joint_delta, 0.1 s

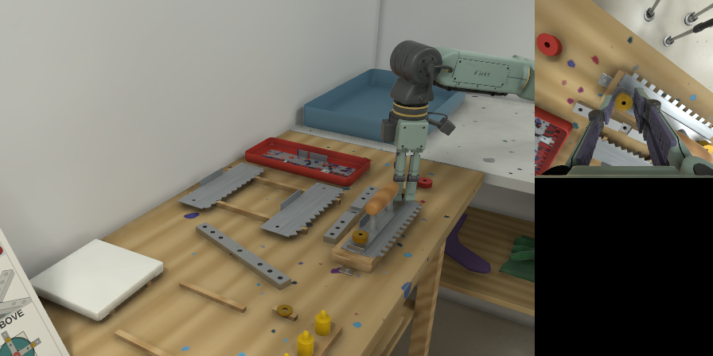R joints 62 96 -71 127 -73 101 -159, 589 11 880, 0 0 -100, -72 70 0, 33. Torso joints 578. Base. Camera 67 890 1366, 65 -63 -43, -70 -71 0

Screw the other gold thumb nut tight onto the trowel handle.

R502507497500503493553467 B500500500
